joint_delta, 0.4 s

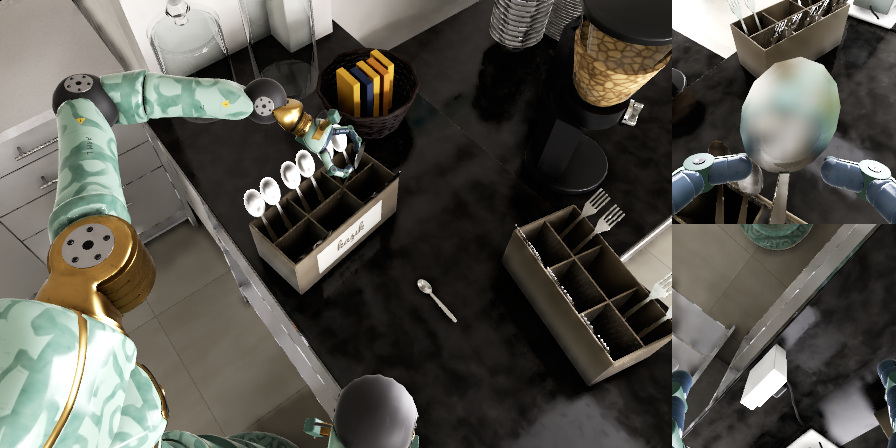R joints 88 12 -67 94 89 -113 -9, 357 26 327, 0 0 -100, 0 100 0, 83, tips 0 -50 96, 0 49 97. L joints 88 123 -97 112 -61 31 -133, 278 468 271, 82 -11 -56, -17 -98 -7, 28, tips 0 21 84, 0 -18 84. Torso joints 615. Camera 364 -78 956, -12 52 -84, 99 16 -5

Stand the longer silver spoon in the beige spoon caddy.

R500500500500500500501500 L512495461494509483477485t500496498i500506498
